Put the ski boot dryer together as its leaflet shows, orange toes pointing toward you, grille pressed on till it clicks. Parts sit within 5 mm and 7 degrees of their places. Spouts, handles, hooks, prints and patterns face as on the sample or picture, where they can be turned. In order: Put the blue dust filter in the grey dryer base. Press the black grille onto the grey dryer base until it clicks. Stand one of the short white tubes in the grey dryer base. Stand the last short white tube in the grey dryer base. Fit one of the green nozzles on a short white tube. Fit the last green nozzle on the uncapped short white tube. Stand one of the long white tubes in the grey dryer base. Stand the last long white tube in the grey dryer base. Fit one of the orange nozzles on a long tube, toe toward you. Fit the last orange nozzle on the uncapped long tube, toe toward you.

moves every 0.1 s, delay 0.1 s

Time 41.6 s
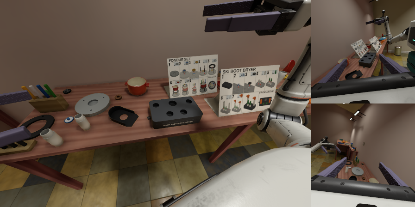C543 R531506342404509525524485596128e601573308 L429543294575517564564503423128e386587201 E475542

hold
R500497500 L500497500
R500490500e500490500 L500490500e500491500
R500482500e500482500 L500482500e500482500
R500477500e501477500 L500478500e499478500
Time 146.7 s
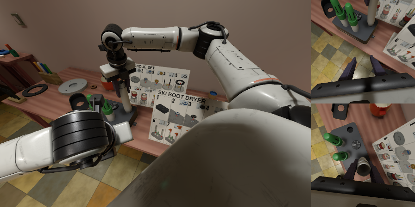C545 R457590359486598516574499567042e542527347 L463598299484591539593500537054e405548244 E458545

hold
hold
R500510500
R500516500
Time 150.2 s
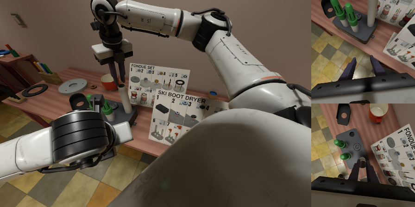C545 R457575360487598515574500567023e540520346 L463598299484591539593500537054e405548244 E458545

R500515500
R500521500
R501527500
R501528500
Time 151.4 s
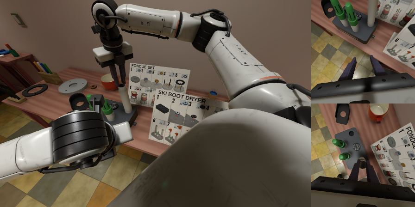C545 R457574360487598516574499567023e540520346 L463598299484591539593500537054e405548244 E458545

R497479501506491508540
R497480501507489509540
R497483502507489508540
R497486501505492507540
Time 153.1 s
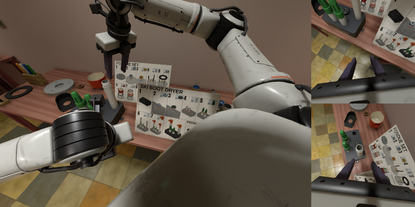C545 R455562361467591523559502580065e555519343 L463599299484591539593500537054e407548243 E458545

B440502466
B445502469
B453502473
B463501478
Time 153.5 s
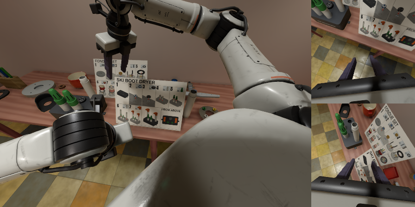C545 R455562362466591523559502580065e553519344 L463598299484591539593500538054e406548244 E458545

B474500485
R498502501 B487500493
B497500493
B501500481
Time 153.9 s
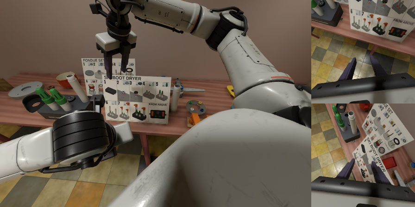C545 R455562361466591523559502580065e550519346 L463598299484591539593500538054e404548245 E458545

B501500464
R503499501 B500500449
B500500440
R501500500 B499500438
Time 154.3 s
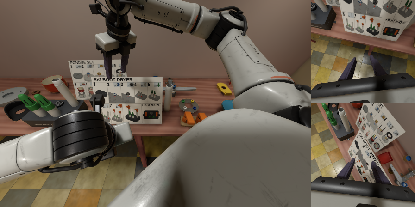C545 R455562362467591523560501580065e554519345 L463598299484591539593500537054e405548247 E458545

B499500443
B500500454
B500500469
R498500500 B500500487
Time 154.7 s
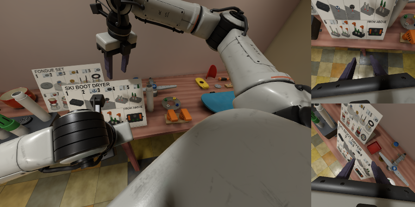C545 R455562362466591523559502580065e552520346 L463598299484591539593500538054e405548245 E458545

R498500499
hold
hold
L500500500
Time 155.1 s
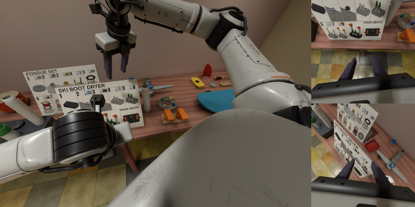C545 R455562361467591523559501580065e550519346 L463598299484591539593500537054e405548244 E458545

hold
hold
R507503503500496500500
R515507507500492500500
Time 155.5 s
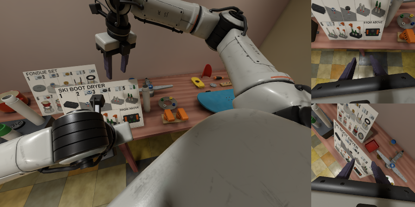C545 R456563362466591522558501582065e552520346 L463598299484591539593500537054e405548244 E458545

R521510510500488500500
R523511510501485500500
R523511509501484501500
R521511509500483501500
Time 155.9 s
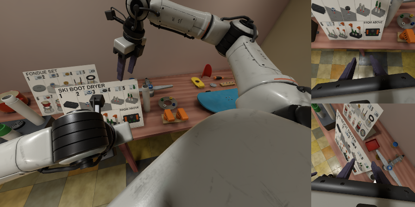C545 R466567366462591516539501592065e564526346 L463598299484591539593500537054e405548244 E458545

R520511509500483500500
R520512509500484500500
R520512508500483500500
R520513508501483500500
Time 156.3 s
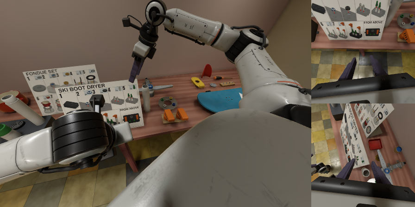C545 R475572370458591505514501599065e572530344 L463598299484591539593500537054e405548244 E458545

R520515509501484500500
R520517508500485500500
R515517506500489500500
R508514503500493500500
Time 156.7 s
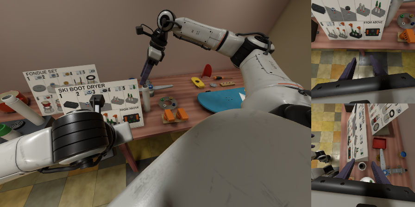C545 R483579373458591497493500600065e577534343 L463598299484591539593500537054e404548244 E458545

R503508501500496500500
hold
hold
hold
R499512498
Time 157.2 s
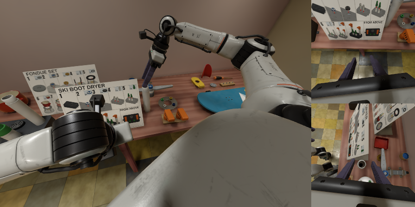C545 R484581374458591495489500599065e577535343 L463598299484591539593500537054e405548244 E458545

R498524497
R498528498501501500500
R499526499
R500523499500500500500
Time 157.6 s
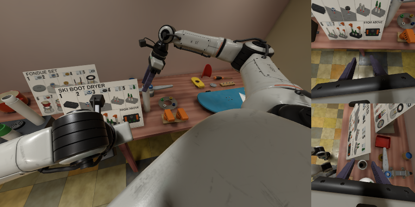C545 R483591373458591496490499599065e578538342 L463598299484591539593500537054e405548244 E458545

R500519500e501502500
R500517500
R500517500
R500518500
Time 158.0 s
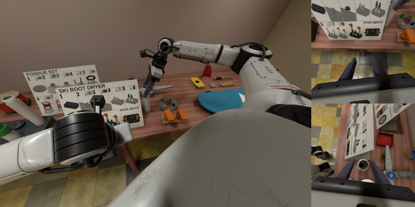C545 R483600373458591496490500599065e578540342 L463599299484591539593500537054e405549244 E458545

R500516501
R500509500
hold
R500500500
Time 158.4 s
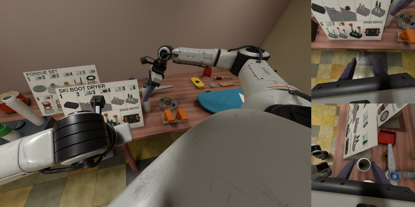C545 R483606373458591496490500599065e578541342 L463599299484591539593500537054e405549244 E458545

hold
R500500500500500500462
hold
hold
hold
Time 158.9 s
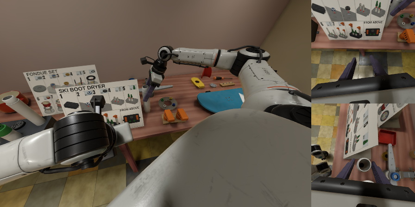C545 R483606373458591496490500599055e578541342 L463599299484591539593500537054e405548244 E458545

hold
hold
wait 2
R500493500
R500485503500501500500
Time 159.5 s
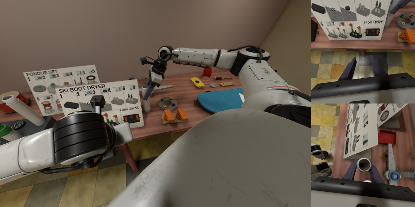C545 R483606373458591496490500599042e579541342 L463599299484591539593500537054e405549244 E458545

R501474515500505500500
R502468530500509500500
R502469543500511500500
R502474549500514500500
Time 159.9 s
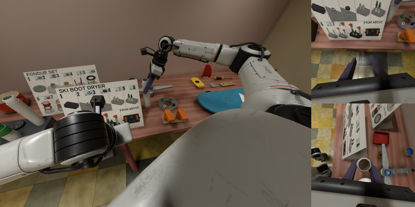C545 R483594382458591499499500600042e575538344 L463599299484591539593500537054e405548244 E458545

R498475551501516500500e476487507
R492474548501517500500
R479470534501517500500
R465469518501517500500
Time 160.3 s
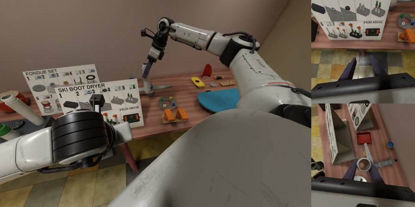C545 R481581403459591509523501597042e562531347 L463598299484591539593500538054e405548244 E458545

R456470503501517499500
R454473491501516500500
R455476484501515500500
R458478482501513500500
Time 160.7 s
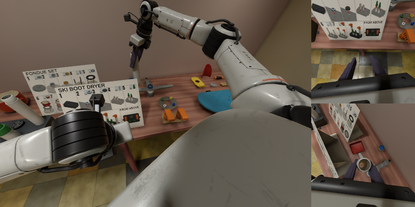C545 R463569402463591519546500589042e546524347 L463598299484591539593500537054e405548244 E458545

R466484484500509501500
R477490488500505501500
R489495494
hold
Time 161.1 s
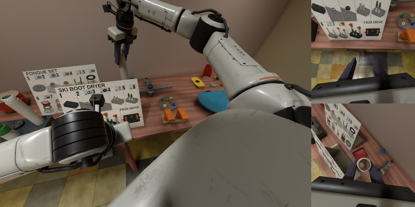C545 R449563396465590524556500583042e537520345 L463598299484591539593500537054e405548244 E458545

R500500500
hold
B500500501
B503500506
B509500516
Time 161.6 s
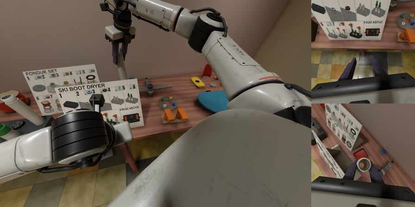C545 R449562396465590524556500583042e536520346 L463598299484591539593500537054e404548244 E458545

B516500528
R497501500 B522501540
B528501549
R498500499 B532502558
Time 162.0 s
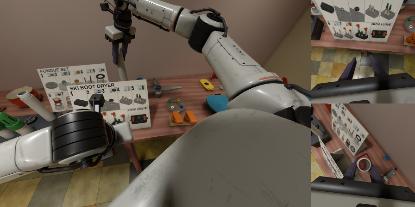C545 R449562396465590524556500583042e533520347 L463598299484591539593500538054e403548243 E458545

L499500500 B536502565
B539503571
R499500500 B541503574
B542503576
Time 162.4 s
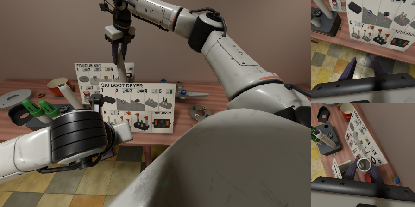C545 R449562396465591524556500583042e531520348 L462598299484591539593500537054e402548243 E458545

B542503577
B542503575
R499499499 L499500499 B540503572
B536502566
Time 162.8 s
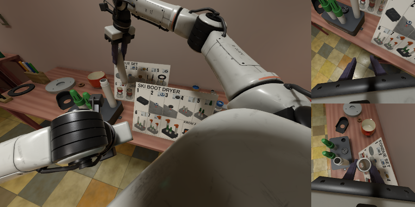C545 R449563396465591524556500583042e532520347 L463598299484591539593500537054e402548243 E458545

B532502560
R502499500 B528501551
L501500500 B523501542
B517501531
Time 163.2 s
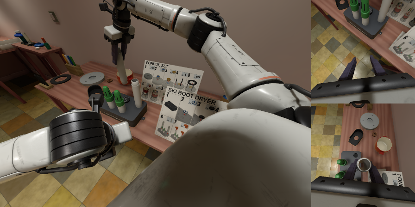C545 R449563396465591524556500583042e534520346 L462598299485591539593500537054e404548243 E458545

B511500520
R502498499 B505500508
R503499500 L502499500
hold
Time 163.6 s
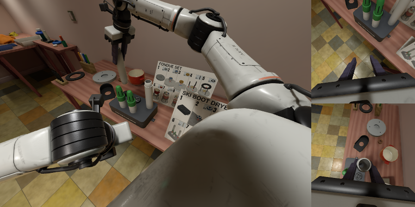C545 R449563396465591524556500583042e537520345 L463598299484591539593500537054e405548244 E458545

L500500500
hold
hold
hold
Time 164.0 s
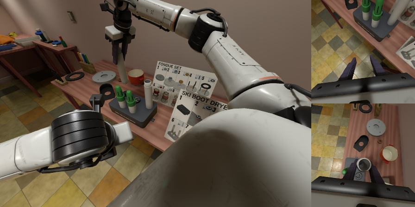C545 R449563396465590524556500583042e537520345 L463598299484591539593500537054e405548244 E458545

R498507500500502500500
R496517500500505500500
R493527500500509500500
R492533500500512500500
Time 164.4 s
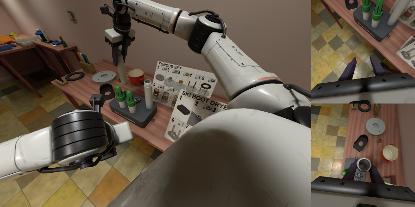C545 R448568396466590526560500580042e536523346 L463598299484591539593500537054e405548244 E458545

R492536499500513500500
R492532500500512500500
R494524500500508500500
R497515500500504500500
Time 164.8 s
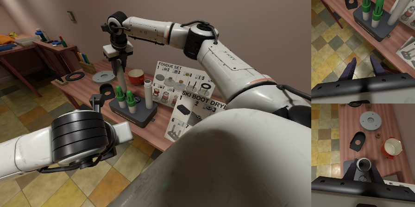C545 R445582396472591531574500567042e533528346 L463598299484591539593500537054e405548244 E458545

R499507499
hold
hold
hold
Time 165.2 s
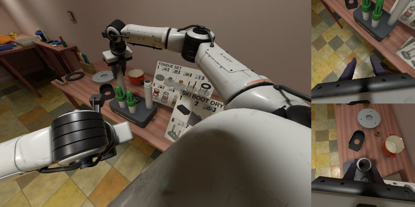C545 R444585396472591532575500566042e532528346 L463598299484591539593500537054e405548244 E458545

R499505501
R499510501
R499513500
R500512500500501500500
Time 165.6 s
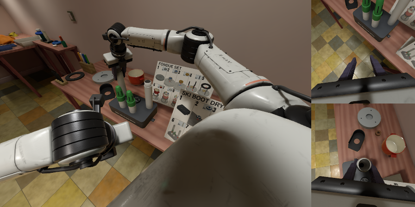C545 R444589396472591532575500566042e532530346 L463598299484591539593500537054e405548244 E458545

R500508500
hold
hold
hold
R501510499
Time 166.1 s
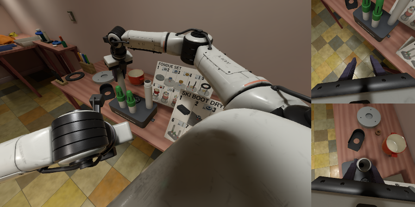C545 R444590396473590533576500565042e532531346 L463598299484591539593500537054e404548244 E458545

R501516499
R500520500
R500519500
R500514499
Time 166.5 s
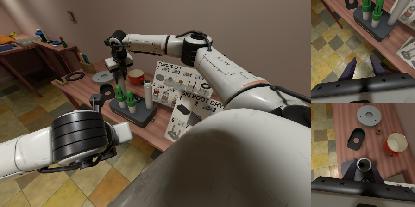C545 R443594396472590533576500565042e532533347 L463598299484591539593500537054e404548245 E458545

hold
hold
R500508500
R500502501499500499520
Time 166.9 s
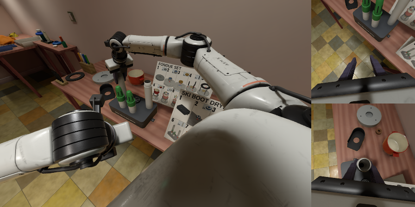C545 R443594396472590533576500565042e532533347 L463598299484591539593500537054e404548245 E458545

R500501501
hold
hold
hold
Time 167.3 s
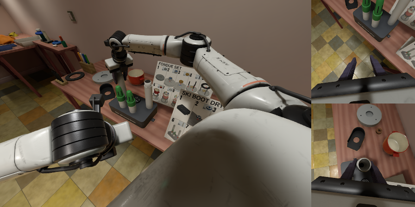C545 R444594396473591532576499565062e532532346 L463598299484591539593500537054e405548244 E458545

hold
R500498500
R500491500
R499481500
R499470500
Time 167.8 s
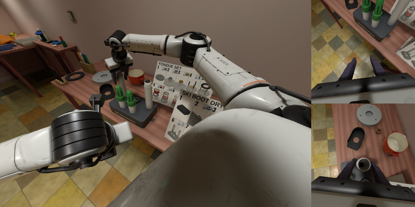C545 R444591396473591532576499565062e531531346 L463598299484591539593500537054e405548244 E458545

R501463499
R507463492
R513466483499500500493
R517469477
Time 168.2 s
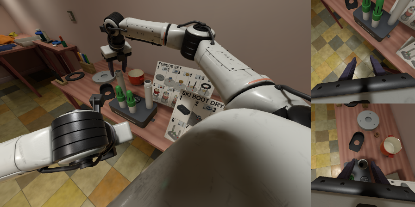C545 R446576394473591532576500565062e535524346 L463598299484591539593500537054e405548244 E458545

R518471474e523483499
R518473474499501500500
R518476476
R513483482
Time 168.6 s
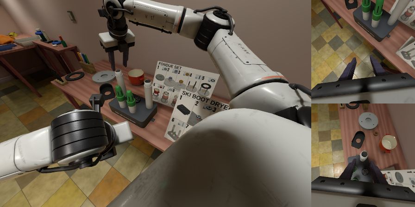C545 R453563383473591532576500565055e545518345 L463598299484591539593500537054e405548244 E458545

R508490489
R504495495
hold
hold
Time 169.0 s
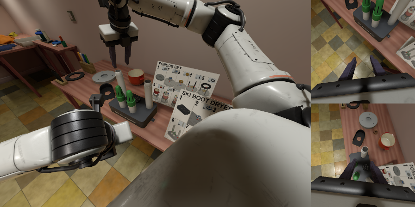C545 R457559379473591531576500565055e547516345 L463598299484591539593500537054e405548244 E458545

hold
B499500499
B496500494
B490500483
B482501470
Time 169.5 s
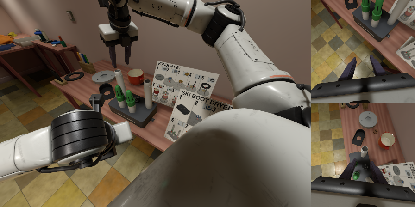C545 R457559379473591531576500565055e549516344 L463598299484591539593500537054e406548245 E458545

R503499499 B474501458
R503499499 L502499500 B468501448
B463502440
B459503433
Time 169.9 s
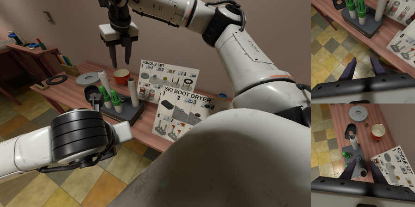C545 R457559379473591531576501564055e552516342 L463598299484591539593500537054e407548245 E458545

B456503428
R501499499 B454503425
R501500500500501500500 B454503425
B455503426
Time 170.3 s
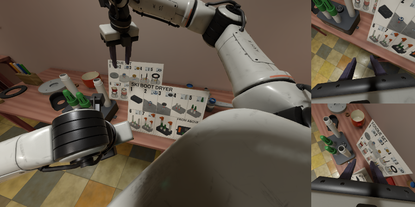C545 R457559379473591531576501564055e552517342 L463598299484591539593500537054e407548246 E458545

B457503429
B461503435
R499500500 B465502442
B470501451
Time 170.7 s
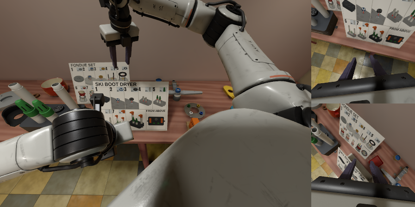C545 R457559379473591531577501564055e551517343 L463598299484591539593500538054e406548246 E458545

B477501462
B484501473
R497501500 L498501500 B491500485
R497501500500499499500 B497500493
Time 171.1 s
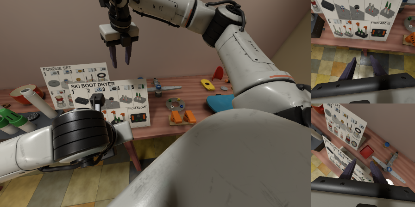C545 R457559379473591531577501564055e547517345 L463598299484591539593500538054e405548245 E458545

L499501500 B500500489
B501500476
B500500462
R503499501 B500500451
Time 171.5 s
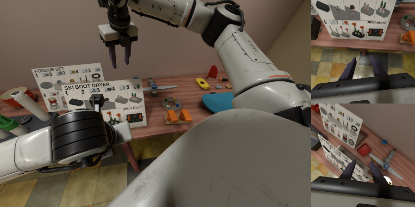C545 R457559379473591531576500565055e549516345 L463598299484591539593500537054e405548246 E458545

L501500500 B500500441
R501500500500501500500 B500500433
L501500501 B500500429
B500500427
